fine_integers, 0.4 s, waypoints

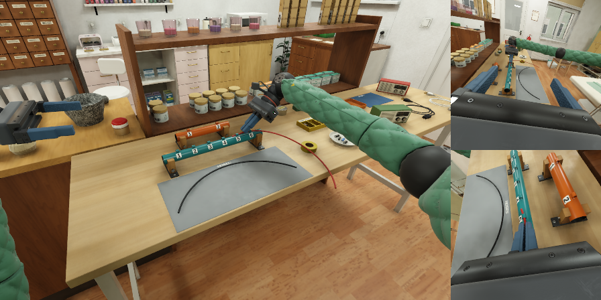R 870 177 930, -52 53 -67, 71 70 0, 2. L 490 498 1111, 61 -79 -7, -79 -61 -5, 110. Camera 147 31 1340, 79 24 -56, 29 -96 0
86983,17747,93027,-9004,-21592,-4019,210,48962,49797,111059,17358,-9000,16549,11000

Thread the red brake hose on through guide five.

85703,19121,92983,-9002,-21596,-3993,2104,48936,49795,111076,17357,-9011,16561,11000
